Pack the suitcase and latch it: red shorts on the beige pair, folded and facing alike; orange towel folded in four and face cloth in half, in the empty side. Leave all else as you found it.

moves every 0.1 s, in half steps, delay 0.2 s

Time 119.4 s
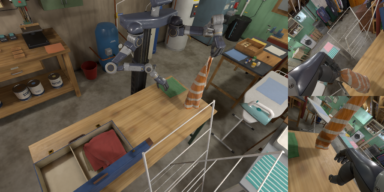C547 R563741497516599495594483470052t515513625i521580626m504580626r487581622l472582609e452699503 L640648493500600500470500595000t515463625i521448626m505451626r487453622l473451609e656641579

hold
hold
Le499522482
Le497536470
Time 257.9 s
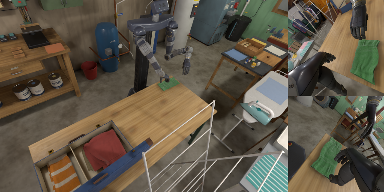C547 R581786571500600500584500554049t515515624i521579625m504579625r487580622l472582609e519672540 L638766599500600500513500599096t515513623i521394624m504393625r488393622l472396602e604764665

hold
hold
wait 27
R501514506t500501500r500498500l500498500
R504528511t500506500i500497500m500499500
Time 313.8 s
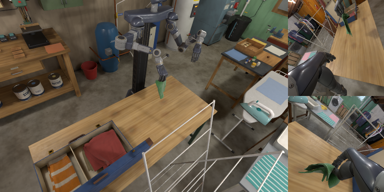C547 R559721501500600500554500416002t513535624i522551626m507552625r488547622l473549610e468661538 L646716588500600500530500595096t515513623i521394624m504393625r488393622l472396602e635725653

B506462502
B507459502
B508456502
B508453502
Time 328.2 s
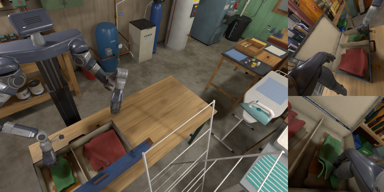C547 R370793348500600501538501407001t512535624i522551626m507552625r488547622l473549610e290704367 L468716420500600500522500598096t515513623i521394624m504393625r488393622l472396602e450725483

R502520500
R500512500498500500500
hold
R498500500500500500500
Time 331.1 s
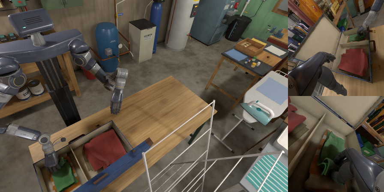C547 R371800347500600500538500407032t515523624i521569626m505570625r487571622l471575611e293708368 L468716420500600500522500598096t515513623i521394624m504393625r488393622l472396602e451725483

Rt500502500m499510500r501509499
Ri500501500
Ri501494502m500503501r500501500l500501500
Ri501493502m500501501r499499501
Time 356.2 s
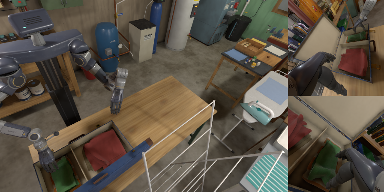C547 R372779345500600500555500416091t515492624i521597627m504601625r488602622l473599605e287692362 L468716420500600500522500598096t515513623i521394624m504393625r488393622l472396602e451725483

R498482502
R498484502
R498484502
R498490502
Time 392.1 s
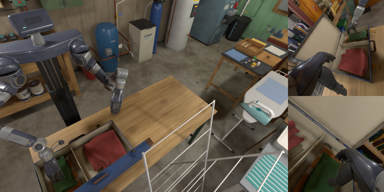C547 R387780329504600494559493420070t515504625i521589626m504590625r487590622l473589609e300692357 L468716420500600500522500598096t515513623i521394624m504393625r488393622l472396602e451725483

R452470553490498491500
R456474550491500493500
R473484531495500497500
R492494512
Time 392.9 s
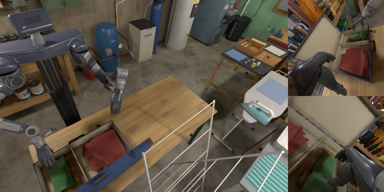C547 R374771344513598483559479422070t515504625i521589626m504590625r487590622l473589609e278696370 L468716420500600500522500598096t515513623i521394624m504393625r488393622l472396602e451725483

hold
hold
hold
hold
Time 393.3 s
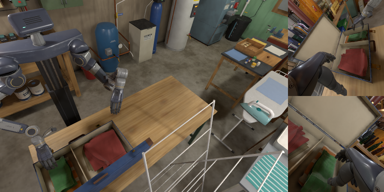C547 R374771344513598484559479422070t515504625i521589626m504590625r487590622l473589609e278696370 L468716420500600500522500598096t515513623i521394624m504393625r488393622l472396602e451725483

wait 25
Re493522517
Re481552546
Re483566564
Re489568569
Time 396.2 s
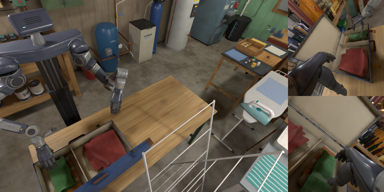C547 R374771343513598483560479422070t515504625i521589626m504590625r487590622l473589609e277698371 L468716420500600500522500598096t515513623i521394624m504393625r488393622l472396602e451725483

Re496566572
Re504564572
Re513562573
Re519558574
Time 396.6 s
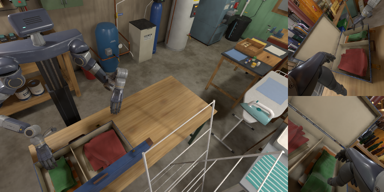C547 R374771344513598484559479422070t515504625i521589626m504590625r487590622l473589609e274713386 L468716420500600500522500598096t515513623i521394624m504393625r488393622l472396602e451725483

Re527554575
Re535550573
Re541548572
Re536536555
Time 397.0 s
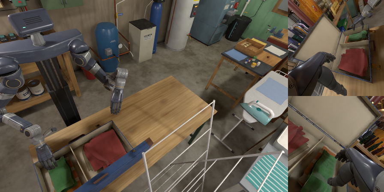C547 R374771344513598484559479422070t515504625i521589626m504590625r487590622l473589609e278725403 L468716420500600500522500598096t515513623i521394624m504393625r488393622l472396602e451725483

hold
hold
hold
hold
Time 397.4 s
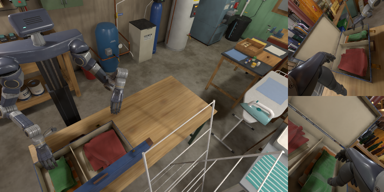C547 R374771344513598483559479422070t515504625i521589626m504590625r487590622l473589609e285732414 L468716420500600500522500598096t515513623i521394624m504393625r488393622l472396602e451725483

hold
hold
hold
hold
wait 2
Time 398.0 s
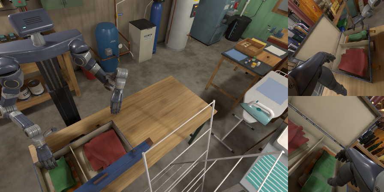C547 R374771343513598483559479422070t515504625i521589626m504590625r487590622l473589609e285732414 L468716420500600500522500598096t515513623i521394624m504393625r488393622l472396602e451725483

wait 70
B500500499
B497501492
B493503480
B488506465
B483508452
B479510442
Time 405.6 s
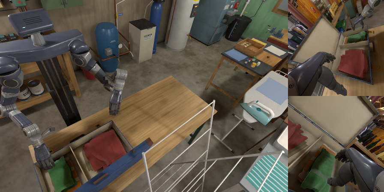C547 R368771344512598483556479420070t515504625i521589626m504590625r487590622l473589609e283732417 L465716417500600500526500597096t515513623i521394624m504393625r488393622l472396602e451725482

B476511435
B475512430
B475513428
B476513429
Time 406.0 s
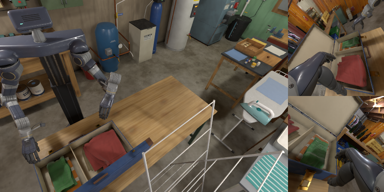C547 R346771352509598481543479412070t515504625i521589626m504590625r487590622l473589609e272732439 L453716409500600500540500591096t515513623i521394624m504393625r488393622l472396602e449725474

B477512434
B480510441
B483508451
B487506464
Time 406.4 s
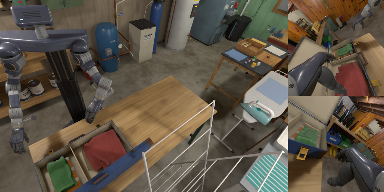C547 R316771370505598480521479404070t515504625i521589626m504590625r487590622l473589609e265732468 L434716399500600500561500579096t515513623i521394624m504393625r488393622l472396602e445725464

B492503478
hold
hold
B500500500
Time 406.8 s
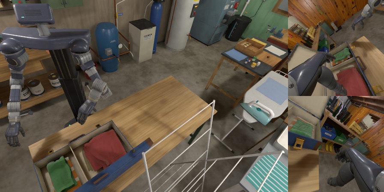C547 R305771379503598479512479403070t515504625i521589626m504590625r487590622l473589609e264732484 L425716397500600500568500573096t515513623i521394624m504393625r488393622l472396602e443725460

hold
hold
hold
hold
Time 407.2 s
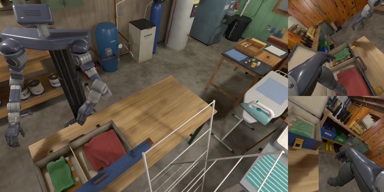C547 R305771378502598479512479403070t515504625i521589626m504590625r487590622l473589609e264732484 L425716396500600500568500573096t515513623i521394624m504393625r488393622l472396602e442725460

hold
hold
hold
hold
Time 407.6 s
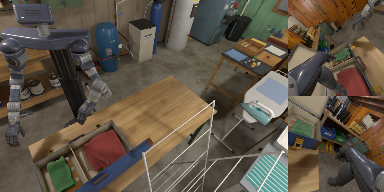C547 R305771379502598479512479403070t515504625i521589626m504590625r487590622l473589609e264732484 L425716397500600500568500573096t515513623i521394624m504393625r488393622l472396602e442725460

hold
hold
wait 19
R509500503492498499500t500492500i500508500m500508500r500509500l499509496e490494504 L510482488498488500500e520484499
R519504505485494496500t500484499i500513500m500516500r500515500l499515493e481488507 L522466472494478503500e540470499
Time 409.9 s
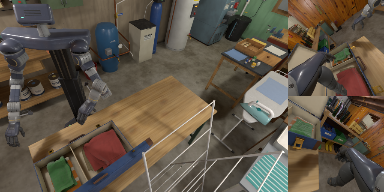C547 R305771379502598479512479403070t515504625i521589626m504590625r487590622l473589609e264732484 L425716397500600500568500573096t515513623i521394624m504393625r488393622l472396602e442725460

R523504506483494497500t500485498i500513499m500515500e483488509 L527460467494474503500e549462502
R523504506483494497500i500508499r500508500e490492510 L525462469494472503500e545462502
R523504506483494497500i500504499r500504500e489492508 L525462469494472503500e532468495
R521506506483494495500l499504498e486492502 L525462469492474503500
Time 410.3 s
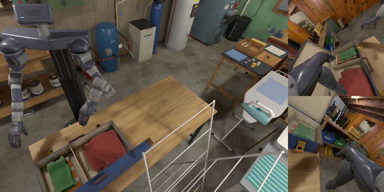C547 R309772379505595469515469406096t515490623i521603625m504605625r487604622l473600605e261730486 L430709390499600497556503583096t515513623i521394624m504393625r488393622l472396602e449719460

R523504504483494495500e488492500 L525460467492474503500
R521504505483494497500e489494498 L523460468494474503500
R523506504481492497500e493496497 L523462468494472501500
R523504506481492497500e497500496 L525462469494472501500
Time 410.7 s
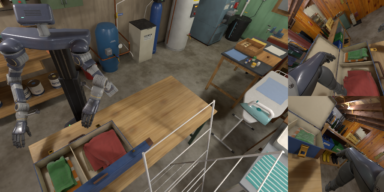C547 R315772379510590458518457412096t515488623i521604625m504606625r487607622l472604603e259729487 L435701383497600492537508592096t515513623i521394624m504393625r488393622l472396602e455713457

R523504506483494497500e500500498 L523460470494474503500
R523504504483494495500e503502495 L523462468492474503500
R525510502481494493500e509506494 L524470465492476501500
R529516501481494493500e508508486 L524478465494478499500
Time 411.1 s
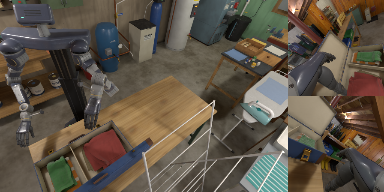C547 R320774379514584447521445419096t515488623i521604625m504606625r487607622l472604602e258728487 L441693375497599488517513598096t515513623i521394624m504393625r488393622l472396602e456707452

R533518502478492492500e498504466 L526480461493478497500
R537520504476490490500e488498441 L531480454493476497500
R541520501474488488500e496500430 L532478452494474499500
R540520499474488488500 L532476450492472499500
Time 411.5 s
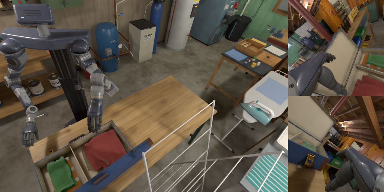C547 R327777379521573436522432430096t515488623i521604625m504606625r487607622l472604602e258729483 L447688366501598483500517598096t515513623i521394624m504393625r488393622l472396602e457703448

R541520501474488488500 L532476450491472497500e487480470
R541520501472490489500 L532476452491472497500
R541522501474490488500 L530476452492472499500
R541522501474490490500 L532476452492474499500
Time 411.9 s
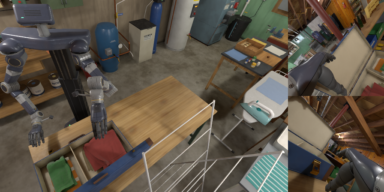C547 R337781378533557425522418448096t515488623i521604625m504606625r487607622l472604602e260730469 L455683354505597478480522595096t515513623i521394624m504393625r488393622l472396602e456697442

R531518503478492492500 L526480461493478497500
R515510506 L511490482
L500496500
R496498503500500500500 L499496506498500500500
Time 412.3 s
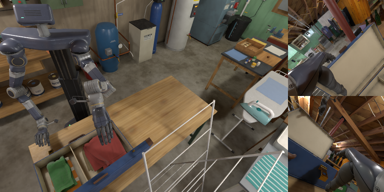C547 R345785378542541419519409464096t515488623i521604625m504606625r487607622l472604602e273736462 L461679344510596475464527589096t515513623i521394624m504393625r488393622l472396602e453691437

hold
hold
hold
hold
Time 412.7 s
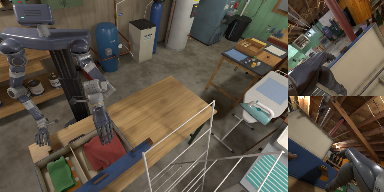C547 R345785378542540419519409464096t515488623i521604625m504606625r487607622l472604602e274736462 L461679344510596474463527589096t515513623i521394624m504393625r488393622l472396602e453691436

hold
hold
hold
hold
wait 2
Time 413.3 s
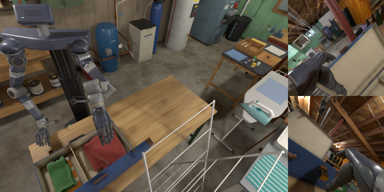C547 R345785378542541419519409464096t515488623i521604625m504606625r487607622l472604602e274736462 L461679344510596475463527589096t515513623i521394624m504393625r488393622l472396602e453691436

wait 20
L514504477498492498500t500494502i500506502m500505500r500505500l500503502
L532508452495486497500
L539510443495484497500i500505501l500504502
L539510443496482499500t500497501m500499500r500503500l500502501
L539508443495482497500t500492502i500503501m500501500
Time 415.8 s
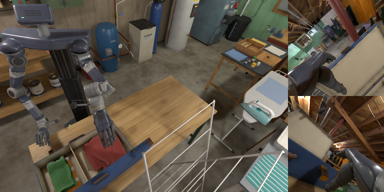C547 R345785378542541419519409464096t515488623i521604625m504606625r487607622l472604602e274736462 L465680339512596474459529587096t515509624i521398625m504397625r488397622l472398604e452689434

L539506443495482497500t500499500i500501500
R498498502 L539508443495482497500t500493501i500504501m500503500
L538512447493484497500t500489501i500507501m500504500
L526524465495490497500t500504499i500497499m500500499
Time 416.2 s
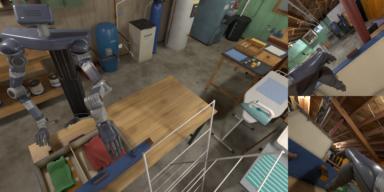C547 R345785378542541419519409464096t515488623i521604625m504606625r487607622l472604602e274736462 L474682325517595474449531580088t515502626i521402626m504398625r488399622l472400605e447681428

L513540483495496497500m500500499
L507546491m500499500
L507546495498500498500
L505536495
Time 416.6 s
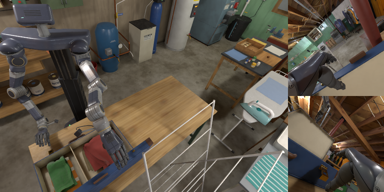C547 R345785378542541419519409464096t515488623i521604625m504606625r487607622l472604602e274736462 L480688317521594472443534575087t515502625i521402626m504400625r488400622l472400605e442676424

L504530497
L502524498
L504522497
L504520497
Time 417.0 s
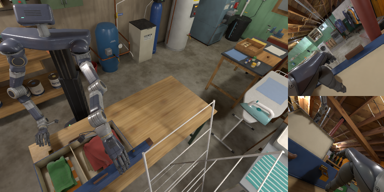C547 R345785378542541419519409464096t515488623i521604625m504606625r487607622l472604602e274736462 L482697315521594472443535574092t515506625i521400625m504400625r488400622l472400605e441679424

L502520498
L502522498
L502522500
L500512502
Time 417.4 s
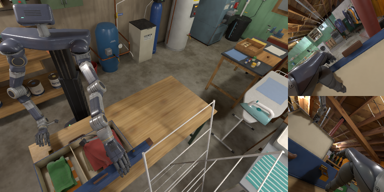C547 R345785378542541419519409464096t515488623i521604625m504606625r487607622l472604602e274736462 L483701314521594472443535574092t515506625i521400625m504400625r488400622l472400605e440679423

hold
hold
hold
hold
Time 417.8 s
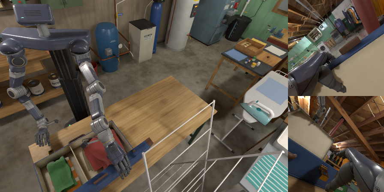C547 R345785378542541419519409464096t515488623i521604625m504606625r487607622l472604602e274736462 L483705313521593472443536574092t515506625i521400625m504400625r488400622l472400605e439679423

hold
L499496504
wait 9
L492494512498500498500t500498500i500503500m500503500r500501500l500499500
L485492521t500490500i500512500m500511500r500510500l500505503
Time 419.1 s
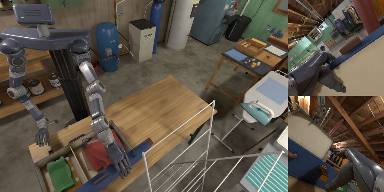C547 R345785378542541419519409464096t515488623i521604625m504606625r487607622l472604602e274736462 L483705313521593472443535574092t515506625i521400625m504400625r488400622l472400605e439679423

L484494525t500496501i500503501m500502500r500506500e520528521
L484492525498500498500t500483501i500508501m500504500r500506500l501507503
L480492528t500498499i500504500m500504500r500503500l500502501
L477492530498500498500t500497499i500498500m500505500r500504500l500501501
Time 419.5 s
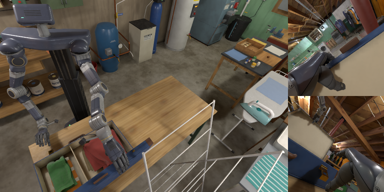C547 R345785378542541419519409464096t515488623i521604625m504606625r487607622l472604602e274736462 L481704316522593470444537574080t515500625i521406626m504406625r488407622l472404607e443685426

L475494533497500496500t500504498m500504500
L475494533497500496500t500494500i500505500r500504500l500499500
L476492535496500499500t501479499i500517500m500505499
L474492535496500499500t502467496i499523500m500508499
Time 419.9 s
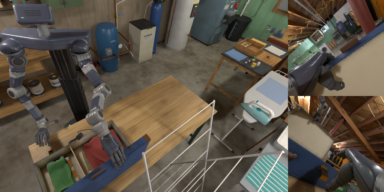C547 R345785378542541419519409464096t515488623i521604625m504606625r487607622l472604602e274736462 L476702322524592468445540573075t515496624i521402626m504410625r488410622l472405607e446693431

L475494533t500506500i500503500m500500501r500499500l500504502
L475494533498500498500m500497501
L477494532497500496500i500492499
L475494533497500496500i500496499
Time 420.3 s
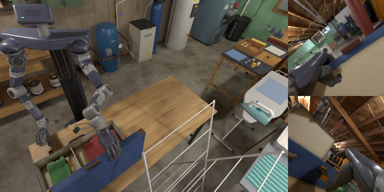C547 R345785378542541419519409464096t515488623i521604625m504606625r487607622l472604602e274736462 L471701329525590466445543572049t516479624i521416626m504414625r488412622l472407608e448699436

L473494533495500497500
L475494533i500499500
L475496533498500498500i500502501
L475498533497500496500l501502501
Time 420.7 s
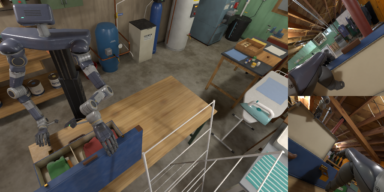C547 R345785378542541419519409464096t515488623i521604625m504606625r487607622l472604602e274736462 L466700335528589463446546571069t515495625i521409625m504412626r488411622l472408608e448705441

L473502533495500497500
L474504535l500501500e499522520
L472508537498500498500i500501500e498522523
L472510537497498496500e494526523
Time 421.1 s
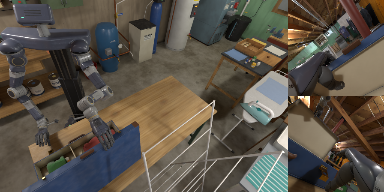C547 R345785378542541419519409464096t515488623i521604625m504606625r487607622l472604602e274736462 L462700341529587461447549569069t515495625i521410626m504411626r488411622l473409609e447711445

L468514540495498497500
L467516544495500497500l499498499
L465518547495500497500l499497499
L465520547495500497500
